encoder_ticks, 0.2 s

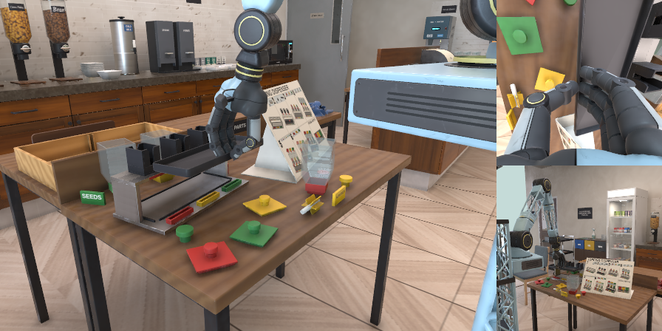R joints -31 32 -4 137 -4 -4 12, 509 230 165, 25 10 -96, 90 34 27, 0, tips 0 -13 174, 30 8 177, 0 7 177, -30 7 177. Torso joints 614. Base. Camera -181 686 409, 76 -56 -33, -59 -81 -1
1691,2410,2006,3609,2003,1997,2179,0,0,-13,174,30,8,177,0,7,177,-30,7,177,614,0,0,2048

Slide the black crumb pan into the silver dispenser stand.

1677,2497,1999,3618,2012,1893,2178,0,0,12,161,30,-7,170,0,-8,170,-30,-8,170,615,0,0,2048
